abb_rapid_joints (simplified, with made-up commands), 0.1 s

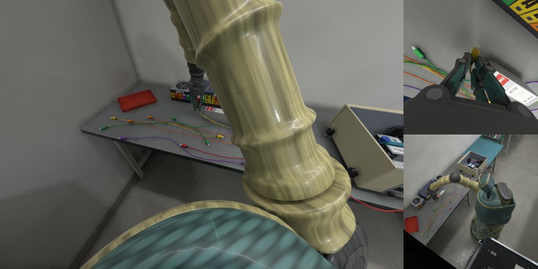R joints 144 -12 -21 107 30 -47 -3, 714 -310 81, -1 1 -100, -50 -86 0, 12. Torso joints 479. Base. Head -27 46. Camera 121 -36 528, 62 -31 -72, -45 -89 0
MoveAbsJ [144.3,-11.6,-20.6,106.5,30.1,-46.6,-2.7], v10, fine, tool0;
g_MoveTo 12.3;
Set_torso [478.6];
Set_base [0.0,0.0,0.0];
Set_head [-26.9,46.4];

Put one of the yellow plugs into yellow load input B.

MoveAbsJ [141.1,-10.8,-23.8,102.1,31.6,-48.9,3.5], v300, fine, tool0;
g_MoveTo 0.0;
Set_base [-0.1,0.0,0.0];
Set_head [-26.7,46.4];
